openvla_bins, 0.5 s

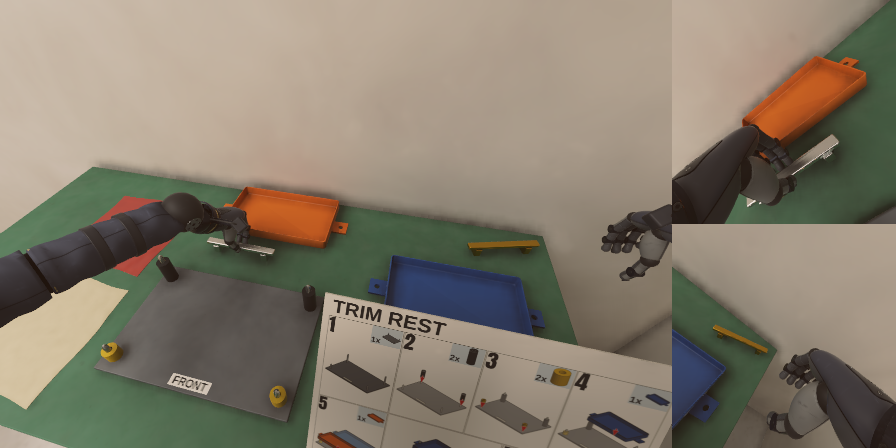R 508 64 554, 0 71 71, 19 -69 69, 48, tips 15 15 125, 21 79 125, 4 78 126, -12 79 122, -28 81 110. L -239 48 772, 0 71 71, -26 68 -68, 13, tips 15 -31 124, 22 -59 126, 4 -59 125, -13 -58 121, -27 -55 109. Base. Head 3 45. Camera 616, 0 -71 -71

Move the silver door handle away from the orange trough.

128 128 128 128 128 128 129 128 128 128 128 128 128 128 128 128 128 128 128 128 128 128 119 104 107 128 113 113 0 128 128 128 128 128 128 128 128 128 128 128 128 128 128 128 128 128 128 128 128
